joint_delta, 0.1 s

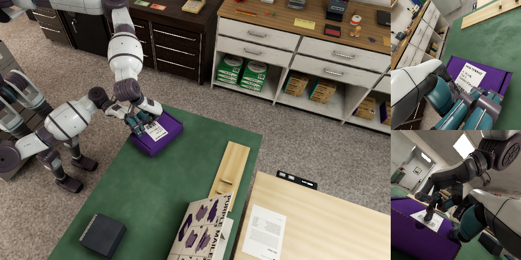R joints 45 17 -66 99 -45 -88 82, 718 11 938, 67 -26 -70, 65 -25 72, 31, tips 22 33 153, 30 84 155, 5 84 155. L joints 93 27 -101 87 60 -86 101, 731 92 923, -26 -3 -97, -76 -62 22, 0, tips 29 -54 100, 26 -59 153, 8 -54 93. Torso joints 548. Base. Camera 1176 -538 1879, -19 56 -81, 94 35 3

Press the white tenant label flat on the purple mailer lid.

R500500499494499502503515t498485502i500501500 L499496501498500499501500t500499500i500500500m500500500 T499
